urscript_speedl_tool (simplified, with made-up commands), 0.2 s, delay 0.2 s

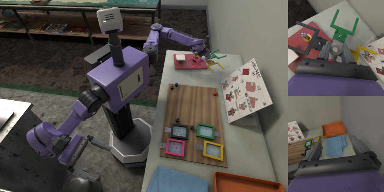R -175 554 171, 88 36 -31, -32 -3 -95, 94. L 453 804 1054, 57 73 37, 56 -1 -83, 38. Base. Camera 986, -4 77 63, 100 5 0

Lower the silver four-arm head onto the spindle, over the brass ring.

right: speedl(in_tool([0.000, 0.000, 0.000, 0.00, 0.00, 0.00]), a=5)
right: rq_move(0)
left: speedl(in_tool([0.047, -0.081, 0.040, 0.51, 0.01, -0.51]), a=5)
left: rq_move(255)
set_base([0.000, 0.000, 0.00])
